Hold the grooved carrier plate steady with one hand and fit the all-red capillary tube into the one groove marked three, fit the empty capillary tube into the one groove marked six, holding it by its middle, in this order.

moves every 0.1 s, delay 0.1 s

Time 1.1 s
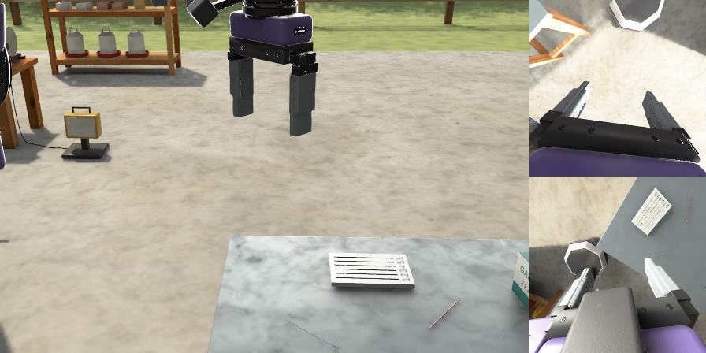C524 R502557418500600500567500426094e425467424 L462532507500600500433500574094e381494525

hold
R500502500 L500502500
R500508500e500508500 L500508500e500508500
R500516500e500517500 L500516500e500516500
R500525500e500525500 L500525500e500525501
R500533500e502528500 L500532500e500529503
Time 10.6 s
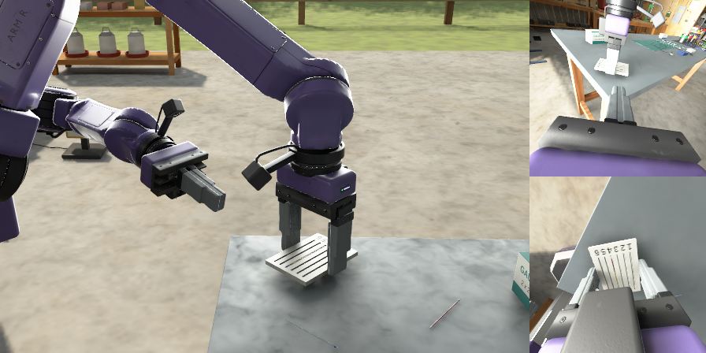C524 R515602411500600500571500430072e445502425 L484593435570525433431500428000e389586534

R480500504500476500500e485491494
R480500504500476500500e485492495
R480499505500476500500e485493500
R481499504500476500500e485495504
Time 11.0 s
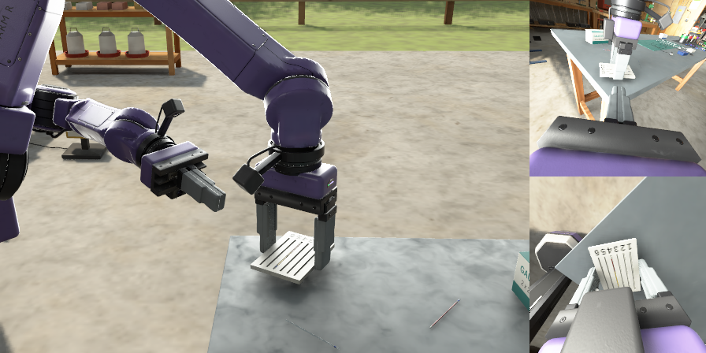C524 R509602412500600500587500451072e440499423 L484593435570525433431500428000e389586534

R481499504500476500500e485496507
R480501504500476501500e485497509
R481502504500477501500e486497510
R485504503500481500500e491499510
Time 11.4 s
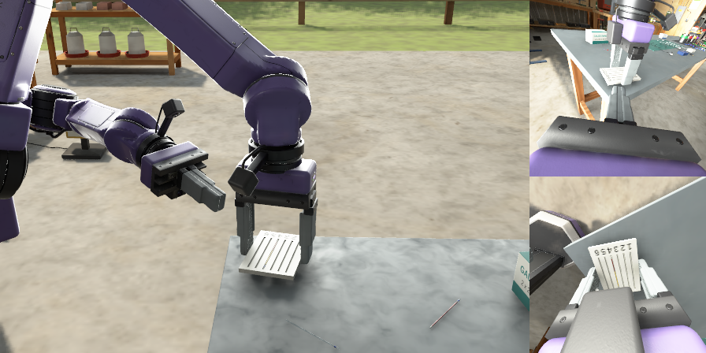C524 R502602414500600500598500479072e434497425 L484593435570525433431500428000e389586534

R490507502500487500500e496501509
R494507501
hold
hold
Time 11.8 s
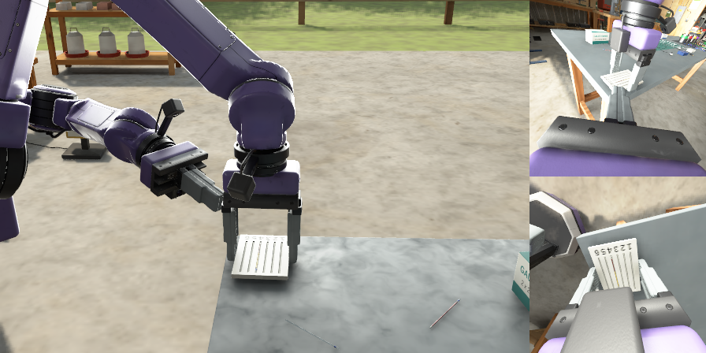C524 R499604414500600500600500492072e433498427 L484593435570525433431500427000e389586534

R499501500
hold
hold
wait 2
R500500500500500500522
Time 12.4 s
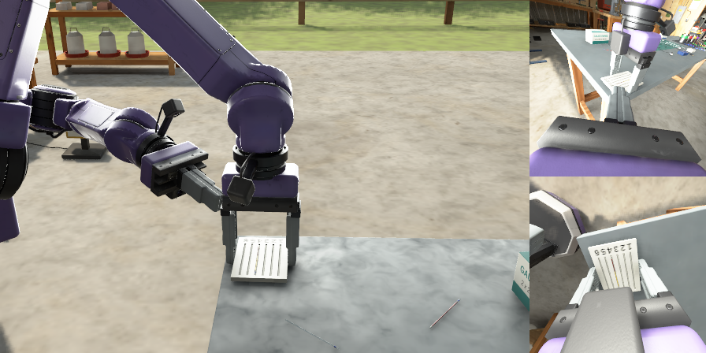C524 R498605414500600500600500493072e434498428 L484593435570525433431500427000e389586534

hold
hold
hold
R501493499
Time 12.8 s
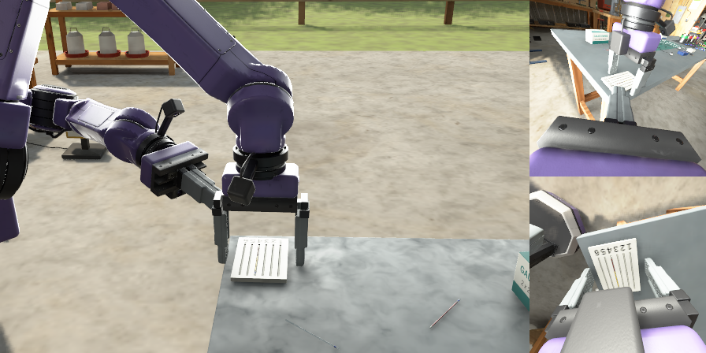C524 R498605414500600500600500493094e434498428 L484593435570525433431500427000e389586534

R503481498501501499500e491498505
R512473494503504497500e492500508
R525473488507509494500e502503508
R537480483511513492500e515506502
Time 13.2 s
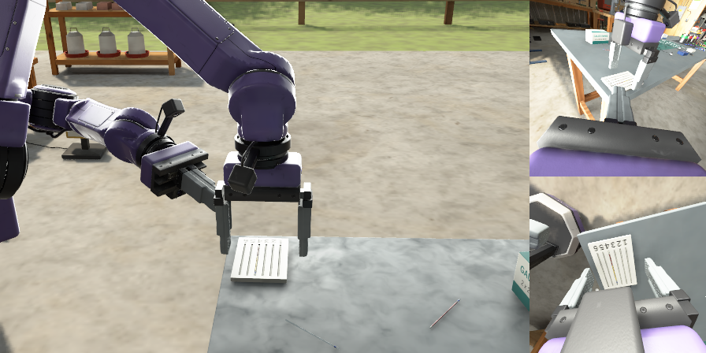C524 R501598413502600503599498489094e432498429 L483593435570525433431500427000e389586534

R545487479513515490500e524505490
R548492477514516490460e528504477
R548494476514517490460e528503467
R548494475515517491460e527505462
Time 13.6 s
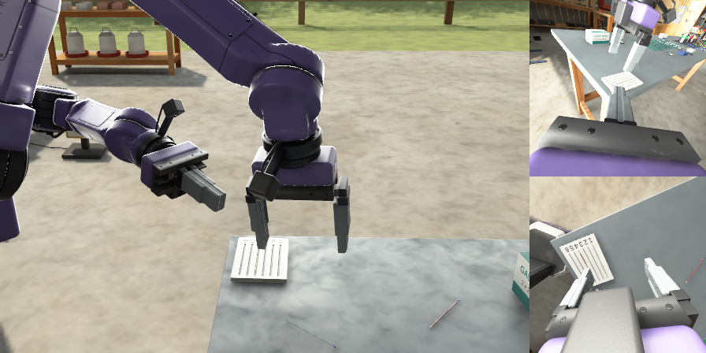C524 R514595407512598514596492474080e438499427 L484593435570525433431500427000e389586534

R548494475515517491476e527507461
R547495475516517492500e528511467
R547495475517516492500e527513467
R546496474517516493500
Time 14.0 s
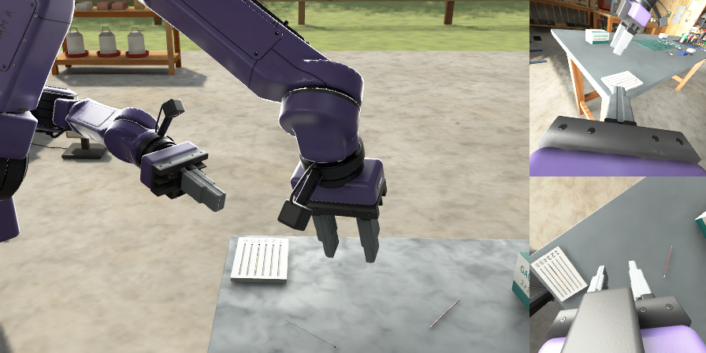C524 R528593399524593527589489456040e446501415 L484593435570525433431500427000e389586534

R546495474518515493500
R545496473518515494500e524520461
R545496473519515494500e525523465
R539497476517513495500e522523471
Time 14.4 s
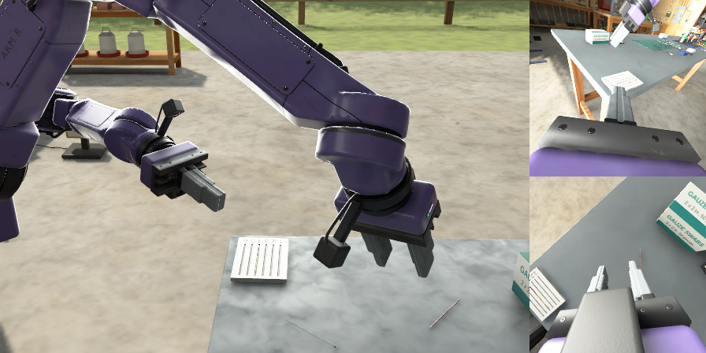C524 R543592391536585539580494440040e454506403 L484593435570525433431500427000e389586534

R530497481513510496500
R519498488509507498500
R511498494
R505499498502502499500
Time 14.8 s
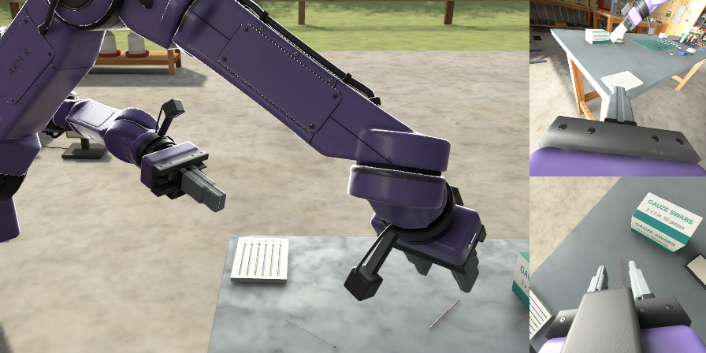C524 R552591385543577546573500431040e460513395 L484593434570525433431500427000e389586534

hold
hold
hold
R501506502500500500469 L506503494
